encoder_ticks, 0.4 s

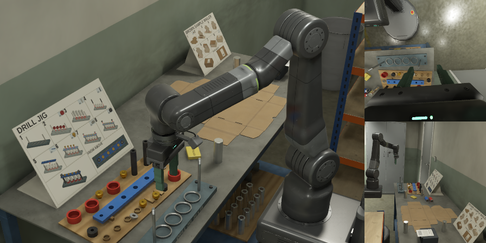R joints -60 21 81 0 78 58, 342 357 320, 0 0 -100, -2 100 0, 60. Torso joints 490. Base. Camera -214 1256 1147, 42 -74 -53, -87 -49 0
1368,2289,2971,2049,2935,2712,60,490,0,0,2048

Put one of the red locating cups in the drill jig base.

1508,2361,2990,2050,2842,2532,60,490,0,0,2048
